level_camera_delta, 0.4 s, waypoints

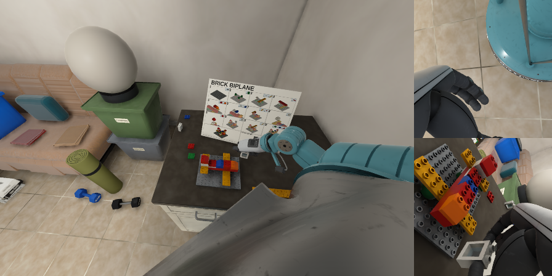R 167 502 356, 11 93 36, -96 0 29, 16, tips 18 25 107, 17 67 108, 6 44 63. L -171 941 -325, 34 72 -60, 44 -69 -58, 52, tips 15 -13 124, 21 -80 125, 4 -80 125. Base. Head -34 49. Camera 1493, 0 75 66, 100 0 0

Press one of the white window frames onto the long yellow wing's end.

R429516513500478500485t500510495i502488494m500500500 L500500501t499500500i500500500m500500500 B500500500
